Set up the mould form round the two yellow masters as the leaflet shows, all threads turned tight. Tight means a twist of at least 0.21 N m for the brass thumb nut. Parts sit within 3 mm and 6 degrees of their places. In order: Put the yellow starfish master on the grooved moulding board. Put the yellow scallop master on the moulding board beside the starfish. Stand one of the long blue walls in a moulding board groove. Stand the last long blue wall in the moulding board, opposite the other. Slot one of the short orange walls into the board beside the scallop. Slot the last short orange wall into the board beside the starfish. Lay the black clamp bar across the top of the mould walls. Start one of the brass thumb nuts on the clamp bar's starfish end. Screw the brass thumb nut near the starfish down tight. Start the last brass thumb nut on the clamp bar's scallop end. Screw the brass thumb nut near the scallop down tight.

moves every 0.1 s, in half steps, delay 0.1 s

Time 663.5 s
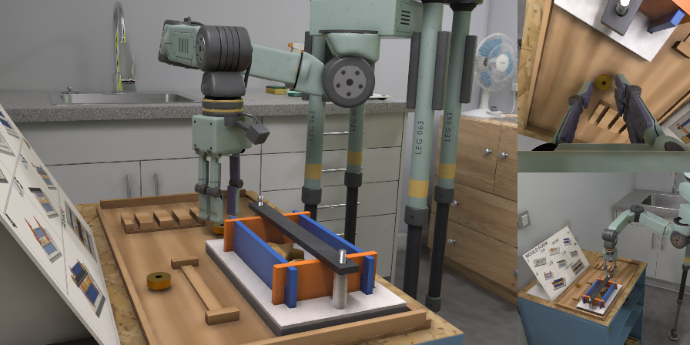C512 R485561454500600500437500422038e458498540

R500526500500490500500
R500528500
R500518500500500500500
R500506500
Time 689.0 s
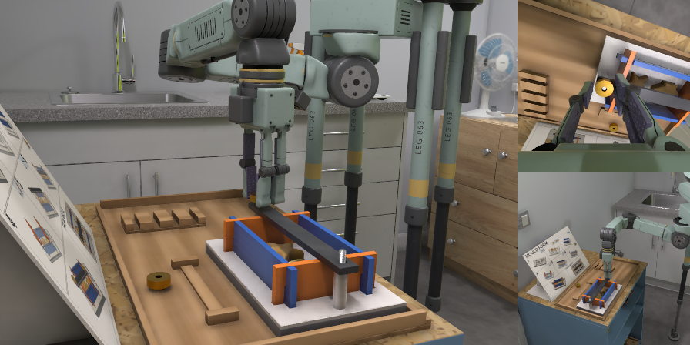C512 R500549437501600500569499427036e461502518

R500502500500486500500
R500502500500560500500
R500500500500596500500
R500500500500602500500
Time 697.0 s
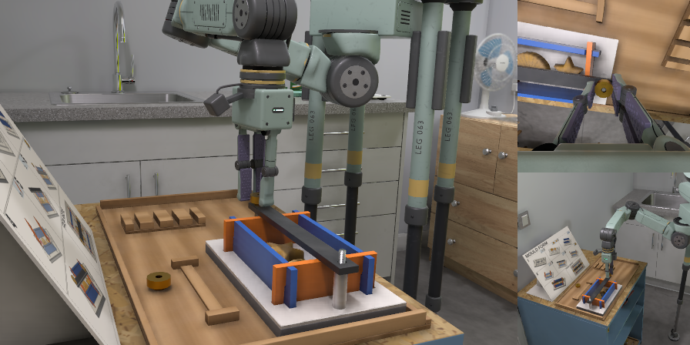C512 R500549437500600500456500590029e465486520

hold
hold
hold
hold
hold
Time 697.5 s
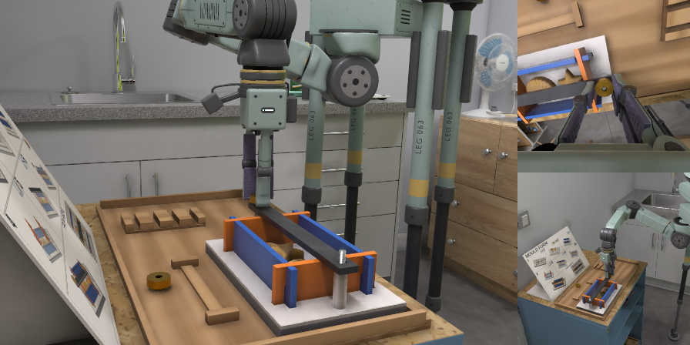C512 R500549437500600499482501598028e465484521

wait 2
R498502500502546500500e497510496
R498502500502592500500e497512496
R500502500500606500500
R502500500500602500500
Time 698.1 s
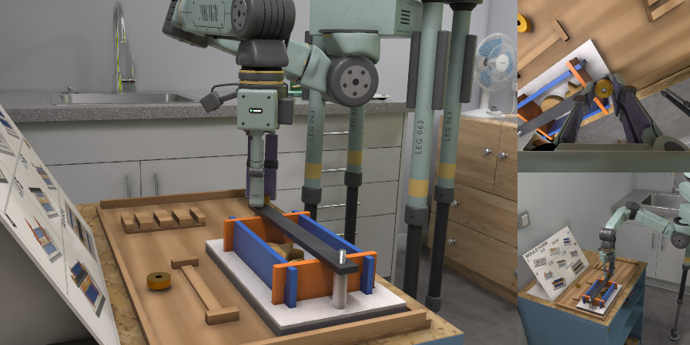C512 R500550437500600500526500596028e465486520

R500500500500562500500
R500500502500524500500
R500500500
hold
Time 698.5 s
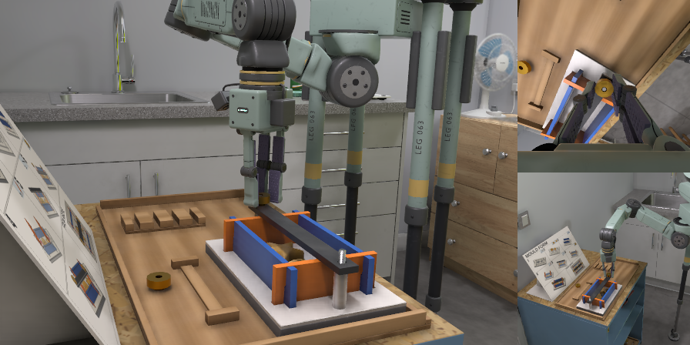C512 R500550437500600500560500580028e466482521

R500500500500492500510
R500500500500454500509
R500498500500412500500e490530497
R500498500500396500500
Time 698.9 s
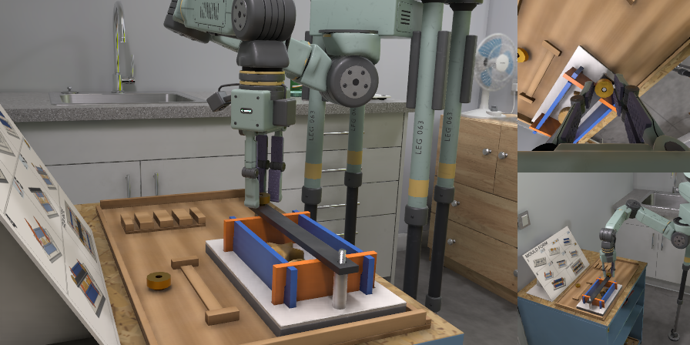C512 R500550437500600500539500592036e466483521

R500502500500394500500
R502500500498392500500
R502500500498390500500
R500500500500394502500
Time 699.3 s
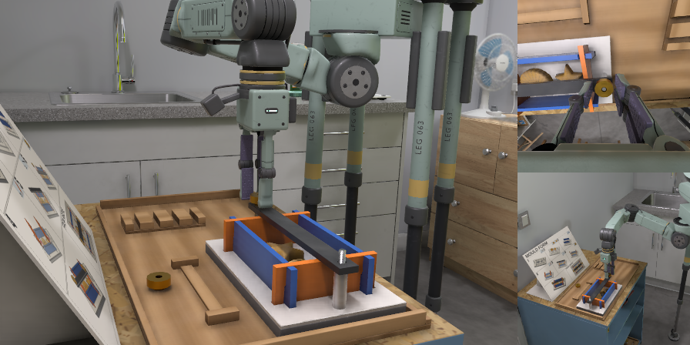C512 R500549437500600499460501592037e464490520

R500502502500392502500
R500500500500394500500
R500500500500392500500e495528495
R500500500500390500500
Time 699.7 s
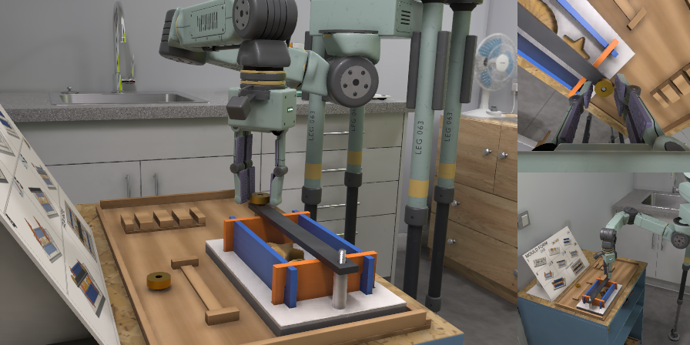C512 R500549437500600500406500534037e462495519

R500500502500406500482
R500500500500484500500
R500500500500564500500
R500500500500602500500
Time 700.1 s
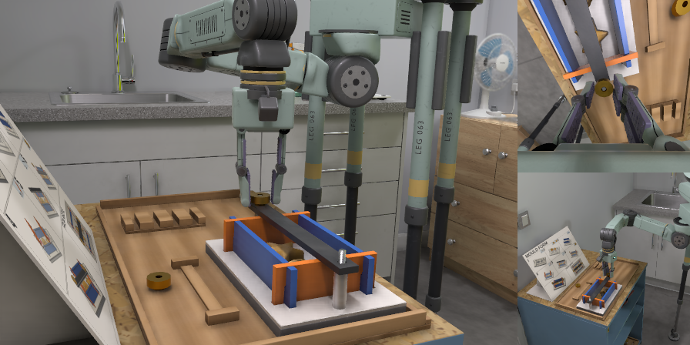C512 R500550437500600500400500499029e462498519

R500500502502608500500
R502500502502612500500e503482504
R500498500500612500500
R498498500500610500500
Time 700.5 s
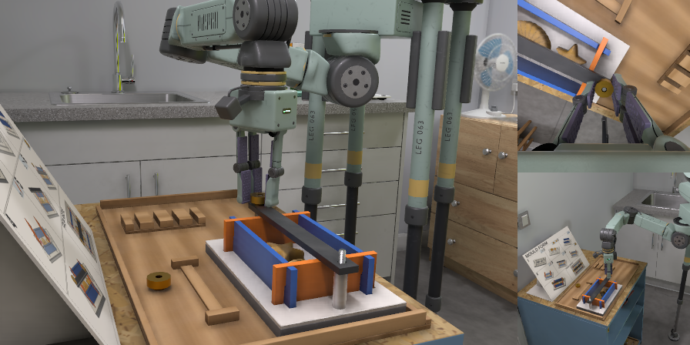C512 R500550437500600500431500572028e463494519

R500498502500600500500
R502498500500564500500
R498498500500524500500
hold
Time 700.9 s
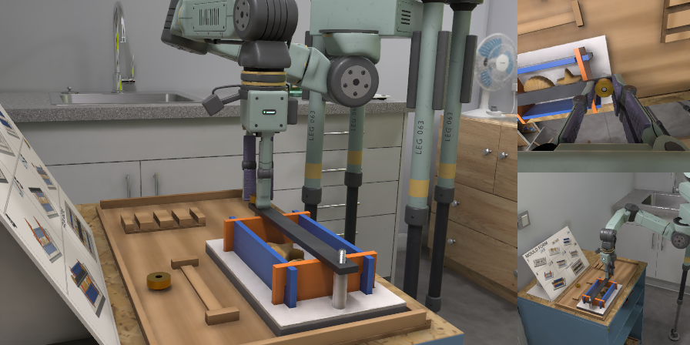C512 R500550437500600500481500598028e464489520

hold
R500498500500516500500
R500498500500532500500
R500496500500536500500
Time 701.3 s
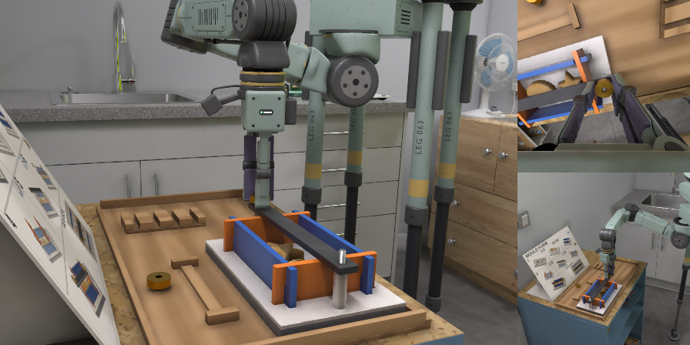C512 R500550437500600500490500600028e464489520

R500496502500532500500
R502496502500526500500
R502496500500518500500
R502496500500514500500
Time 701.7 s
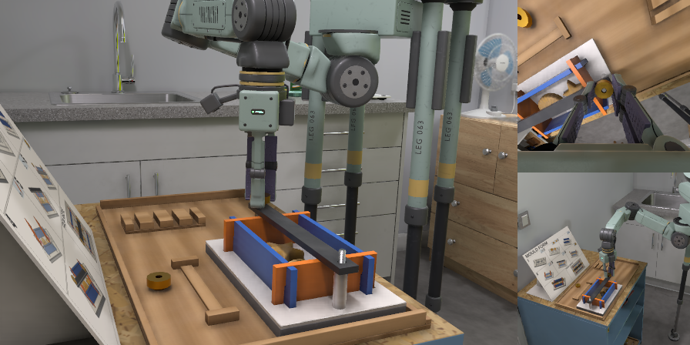C512 R500550437500600500512500599027e464487520

R502496500500512498500
R504496499500512498500
R504496499500510500500
R504496499500508500500
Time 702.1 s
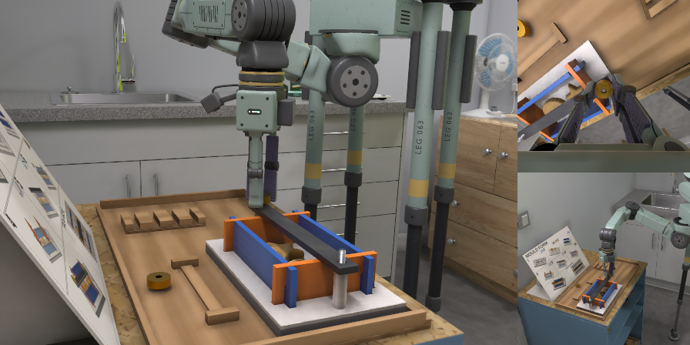C512 R500550437500600500521500598027e465486520

R504496499500510498500
R502498498500510498500
R502498498500510500500
R504498497498510500500
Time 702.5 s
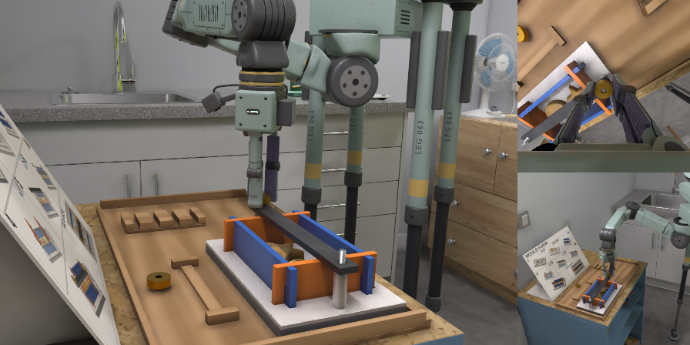C512 R500550437500600500526500596027e465485520

R504498497498508500500
R504496497500506498500
R502496498500506498500
hold
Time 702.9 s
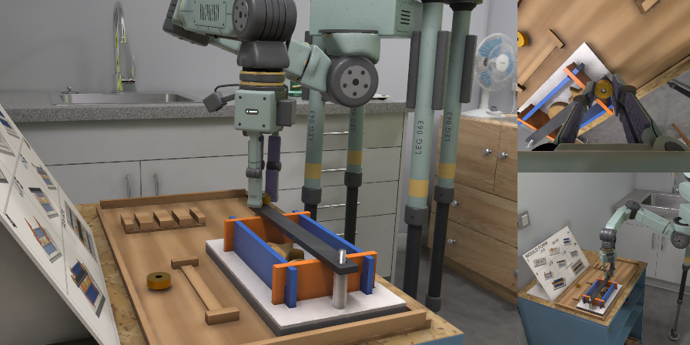C512 R500550437500600500531500595028e465485520

hold
R502496498500504500500
R502496498500508500500e498504500
R502498498498510500500
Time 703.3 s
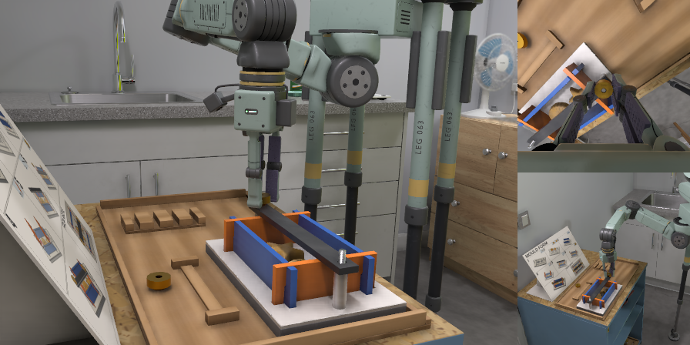C512 R500550437500600500533500594028e465485520

R502498498498508498500
R502496498500508498500
R502496498500508500500
hold
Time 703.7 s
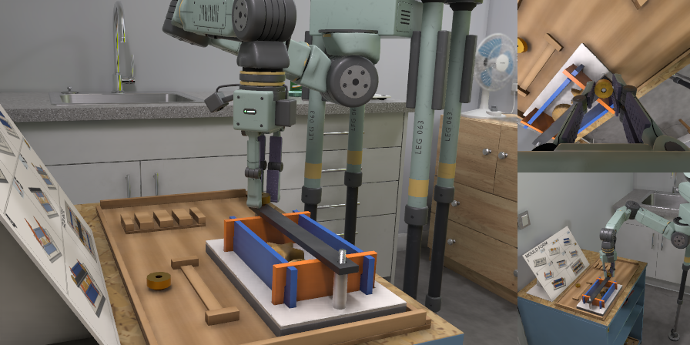C512 R500550437500600500538500592028e465485521

hold
R500496498500502500510
R500496500500500500506
hold
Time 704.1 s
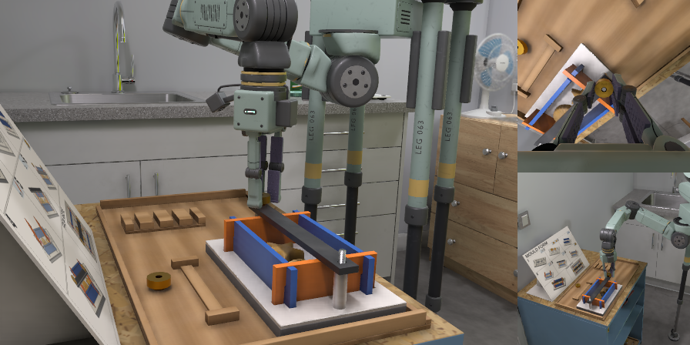C512 R500550437500600500540500592029e465485520

hold
R498502500500498500500
R498502500500484500500
R500500500500470500500
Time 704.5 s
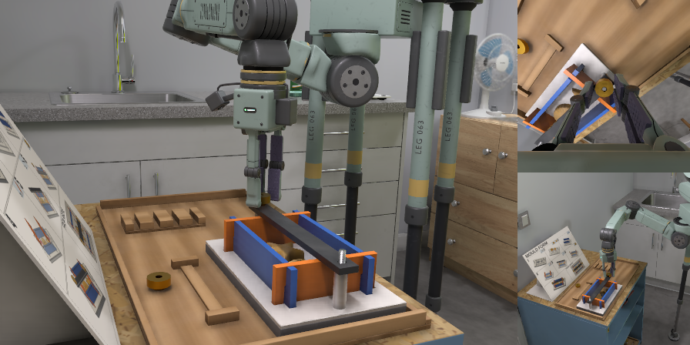C512 R500550437500600500538500593034e465485520

R500498500500464500500
R500498500500466500500
R500500500500480500500
R500500500
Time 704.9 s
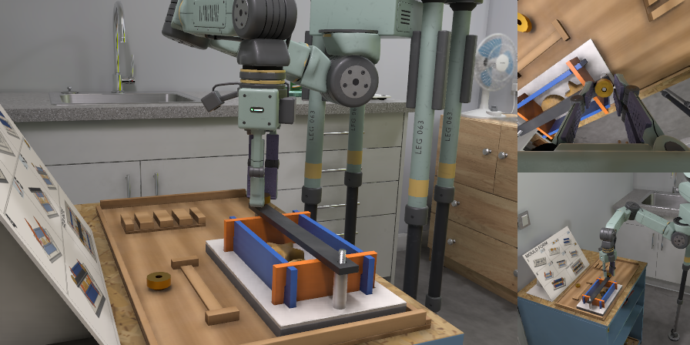C512 R500549437500600500514500599034e464486520

R500500502500498500500
R500500502500500500484
R500500500
hold
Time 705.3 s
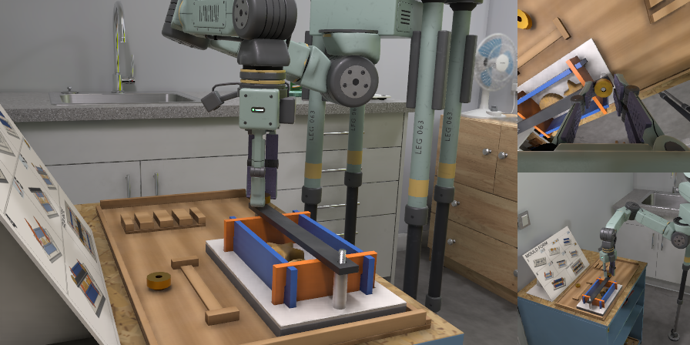C512 R500549437500600500513500599032e464487521

hold
hold
hold
hold
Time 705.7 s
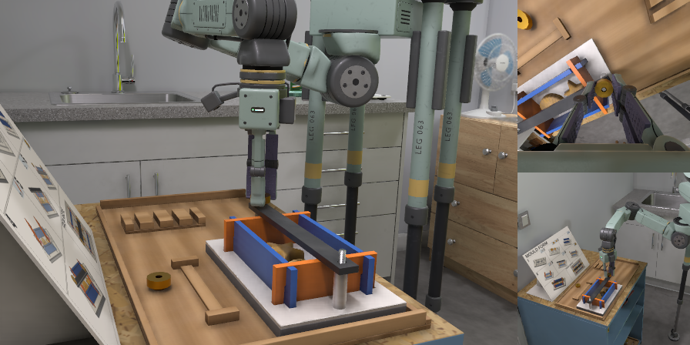C512 R500549437500600500513500599027e464487520

R500500500500504500500
R500500500500510500500
R500500500500512500500
R500500500500512500500
R500500500500510500500
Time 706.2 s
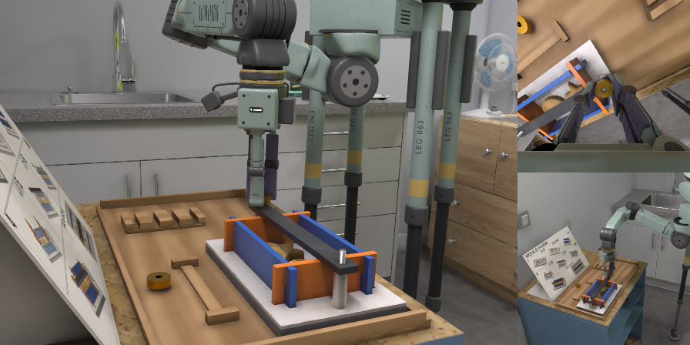C512 R500549437500600500518500598027e465486520

R502500500500508500500
R502500500500508500500
R502500500500508498500
R500500500500508498500
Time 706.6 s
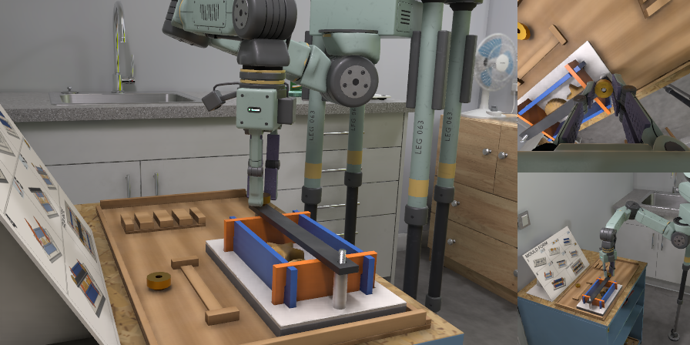C512 R500549437500600500524500597027e465485521

R500500500500508500500
R500500500500508500500
R502500498500508500500
R502500498500510500500
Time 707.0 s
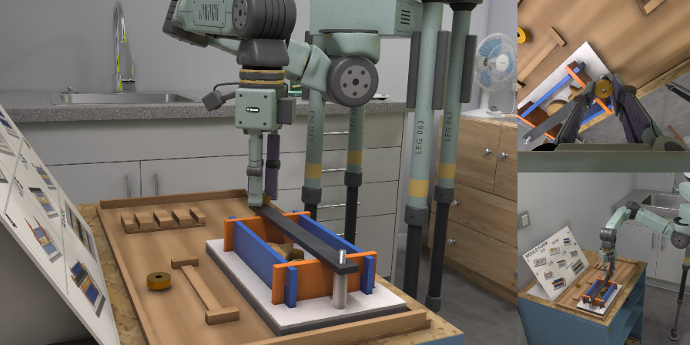C512 R500549437500600500527500596027e465485521

hold
R502500500500506500500
R500500500500506500500
R500500498500508498500
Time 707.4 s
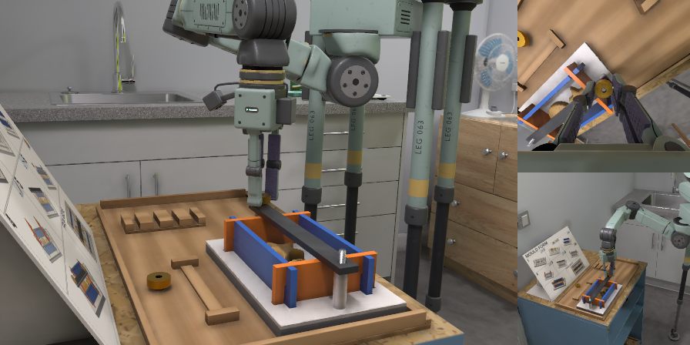C512 R500549437500600500531500595028e465485520

hold
hold
R500500500498504500510
R500500500498504500508
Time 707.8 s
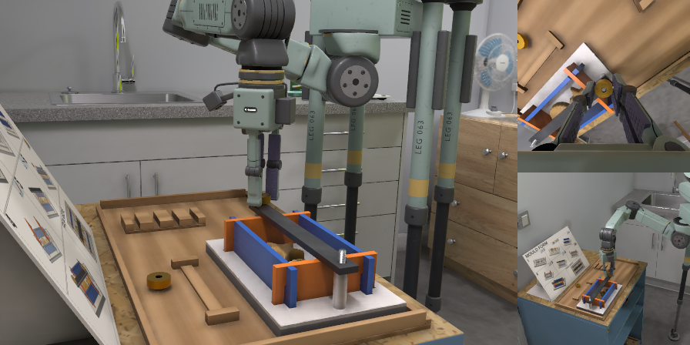C512 R500549437501600500533500594028e465485521

R500500500
hold
R500500500500492500500
R500500500500454500500
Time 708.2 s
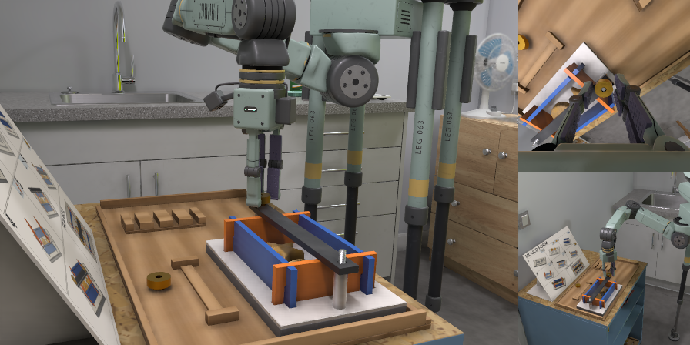C512 R500549437500600499535501594036e465485521

R500500500500412502500
R500500500500394502500
R500500500500392500500e491534495
R500500498500390500500
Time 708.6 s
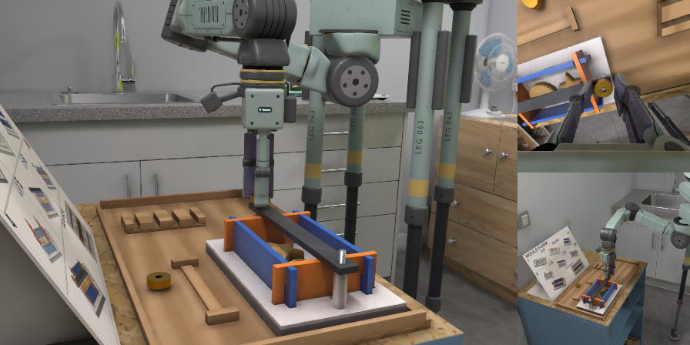C512 R500549437500600500480500598036e464489520

R500502500500390500500
R500500500500390500500
R500500500500390500500
R500500500500390502500
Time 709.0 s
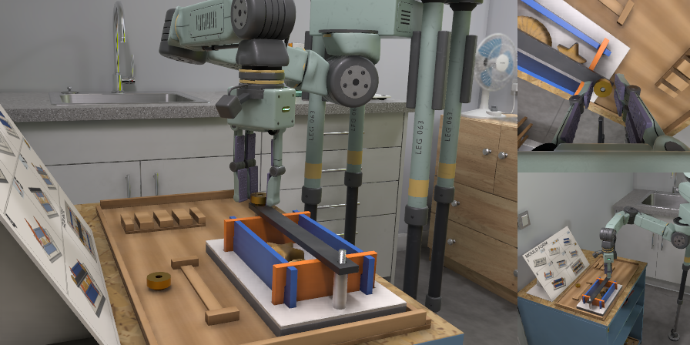C512 R500549437500600500414501551036e462495520

R500500500500390502500
R502500500500390500500
R500500500500390500500e497526494
R500500500500390500500
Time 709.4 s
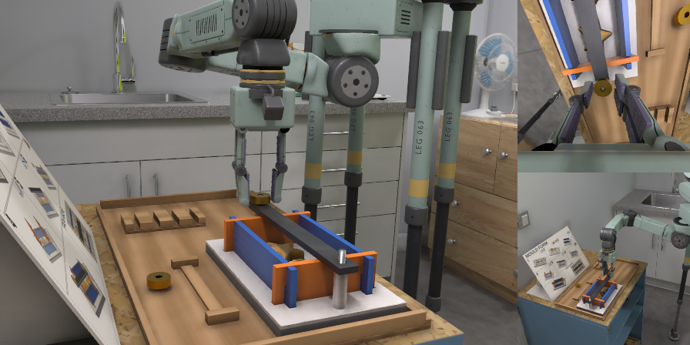C512 R500549437500600500404500471036e462499518

R500500500500392500500
R500500500500390500500
R500500500500390500500e501488504
R500500500500392500500
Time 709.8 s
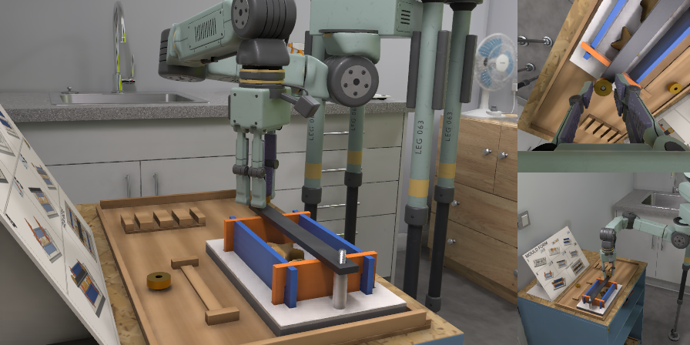C512 R500549437500600500458500409036e461504518

R498494500500398502500
R493472493500436500500e504480497
R483450482500472500500e512446496
R464462459500482500500e515458482
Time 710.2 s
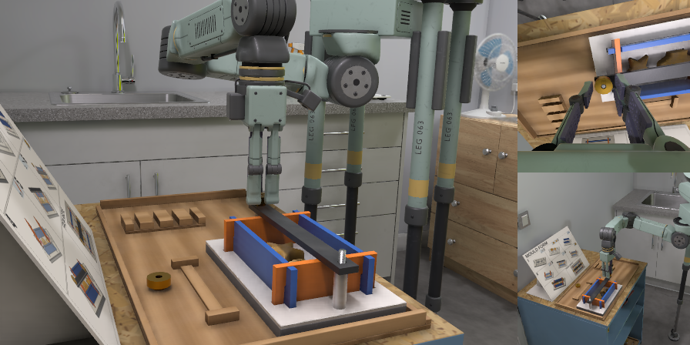C512 R499547436500600500525500403036e462501518

R442494434500478500503
R432522423500476500500
R432536423500476500500
R430540423498476502500
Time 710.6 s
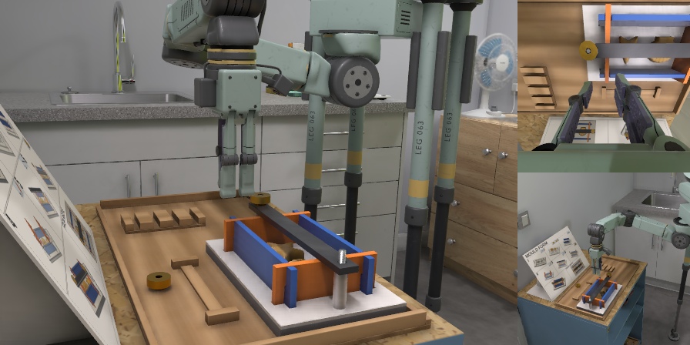C512 R488544424501600500540500408039e465497510

R430540423498476502500
R437542428498478500500
R447544439498480502500
R466538464498488502500
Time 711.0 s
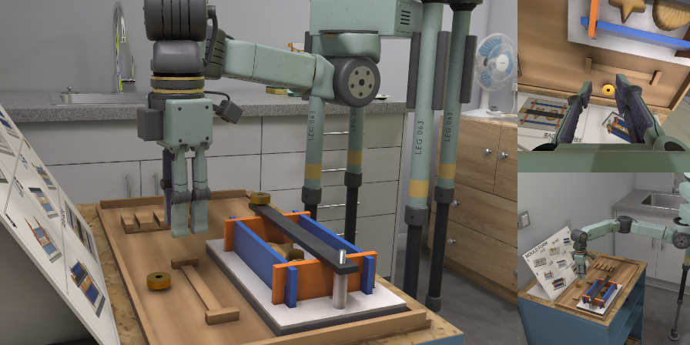C512 R473552408501600501556500417039e471502497

R484532484498494502500
R495524495
R500518498
hold
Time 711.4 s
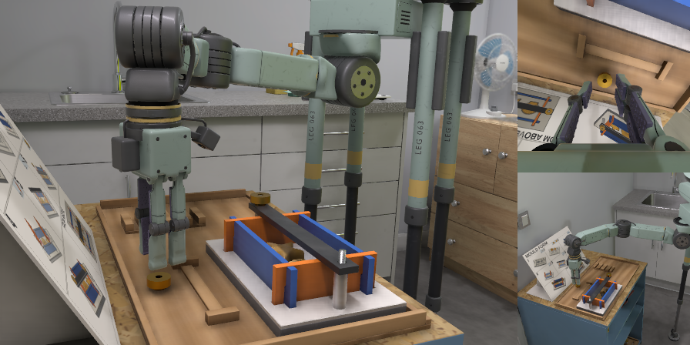C512 R469559403500600500561500421039e474506493

R500504500
hold
hold
R500514500500502500500
R502526498
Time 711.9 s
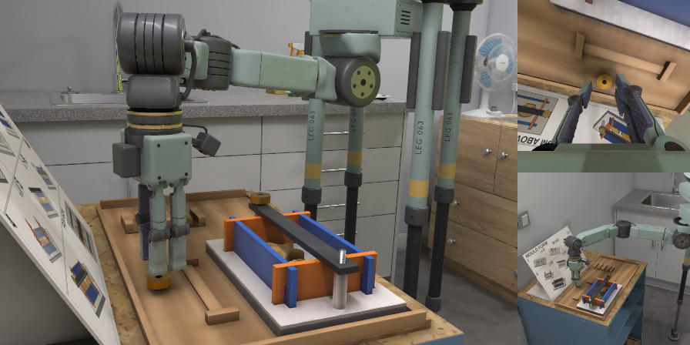C512 R469560403500600500561500421039e474506493

R502530498500502498500
R500526500
R498518502
R500506500
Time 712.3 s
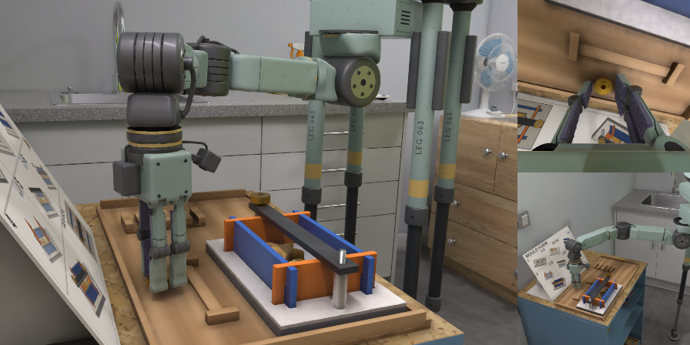C512 R469566403501600500560499420039e474509493

hold
R500498500500500500479
R500500500
hold
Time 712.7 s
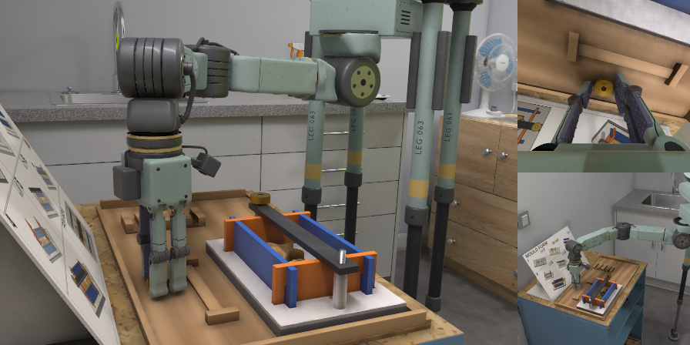C512 R469567403501600500560499420039e473510493

hold
hold
hold
hold
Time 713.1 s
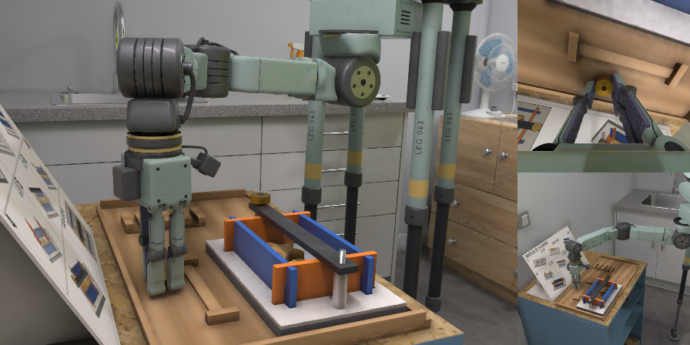C512 R469567403501600500560499420028e474510493

hold
R512472496500498500500
R527444490500492500500
R552434482500484502500
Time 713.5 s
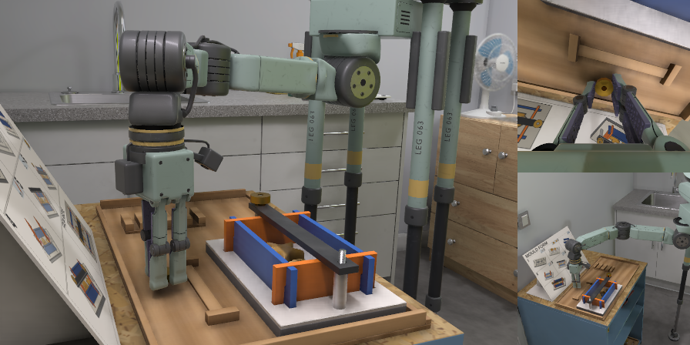C512 R471563402501600500561499421027e474509493

R575444473500478502500
R590454467500474500500
R592460466500474498500
R592460466500474500500
